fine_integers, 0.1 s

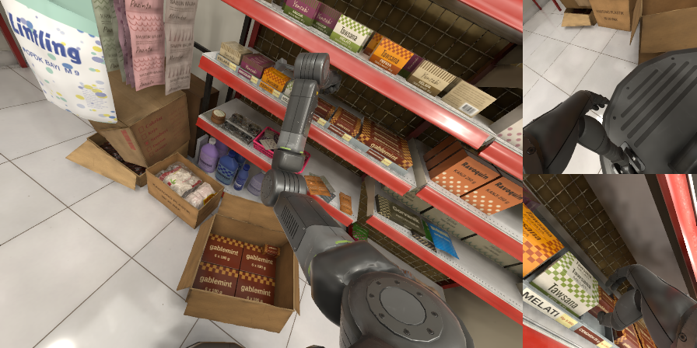R 537 -735 826, -14 -58 -80, 28 -80 53, 49, tips 15 15 124, 24 79 125, 7 79 125, -10 40 66, -21 39 59. L 170 131 304, -35 -13 -93, -91 28 31, 96, tips 15 12 123, 21 -106 124, 4 -106 125, -13 -107 122, -28 -104 102. Base. Head -48 29. Camera 288 -69 1047, 30 -65 -70, -66 -67 34
53669,-73510,82559,25072,3045,-2902,4918,1458,1459,12434,2395,7868,12515,684,7887,12507,-992,4045,6577,-2103,3860,5938,17048,13068,30439,16793,-22013,-1609,9600,1507,1204,12307,2109,-10570,12422,399,-10624,12529,-1253,-10688,12155,-2814,-10440,10220,0,0,0,-8394,4982

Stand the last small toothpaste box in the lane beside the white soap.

52941,-70630,82817,25088,3054,-2919,4882,1451,1504,12432,2401,7881,12515,679,7903,12504,-995,4051,6606,-2070,3865,5941,17050,13077,30425,16788,-22014,-1588,9600,1505,1202,12308,2110,-10567,12423,399,-10620,12530,-1254,-10690,12154,-2814,-10437,10222,-1,-2,1,-8391,4984
